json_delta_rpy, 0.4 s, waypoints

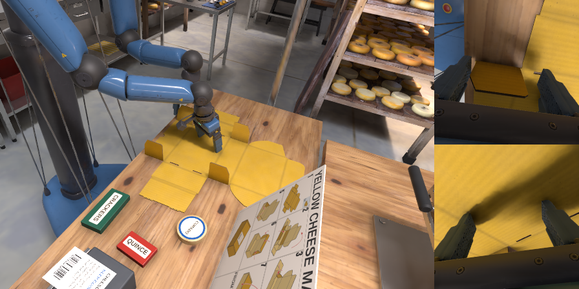R 539 55 18, 14 25 -96, -87 49 0, 94. L 411 136 40, 0 1 -100, 100 0 0, 94. Base. Camera 770 -690 643, -20 75 -63, 93 36 13

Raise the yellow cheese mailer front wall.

{"right": {"position": {"x": -0.8, "y": -0.3, "z": -16.1}, "rotation": {"roll": -0.2, "pitch": 0.2, "yaw": -0.1}}, "left": {"position": {"x": 27.5, "y": 0.1, "z": 15.7}, "rotation": {"roll": -0.3, "pitch": -0.3, "yaw": 0.5}}, "base": {"forward": -0.2, "left": -0.6, "turn_left": 0.0}}
